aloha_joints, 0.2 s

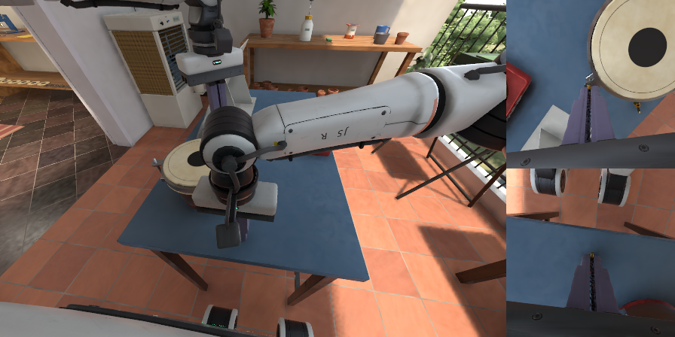R joints 104 2 -96 107 -78 80 -77, 303 60 29, 0 0 -100, 0 100 0, 3. L joints 127 20 -123 72 -52 86 84, 534 152 161, 0 0 -100, -70 71 0, 3. Torso joints 216. Base. Head 8 46. Camera 150 11 406, 69 10 -72, 14 -99 0
[2.210, 0.352, -2.144, 1.250, -0.905, 1.501, 1.473, 0.02, 1.818, 0.038, -1.683, 1.870, -1.361, 1.401, -1.341, 0.02, 0.216, 0.000, 0.000, 0.000, 0.140, 0.803]

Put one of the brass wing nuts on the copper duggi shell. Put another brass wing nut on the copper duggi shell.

[2.221, 0.344, -2.175, 1.257, -0.884, 1.479, 1.466, 0.00, 1.820, 0.038, -1.681, 1.870, -1.359, 1.403, -1.342, 0.00, 0.215, 0.000, 0.000, 0.000, 0.141, 0.803]
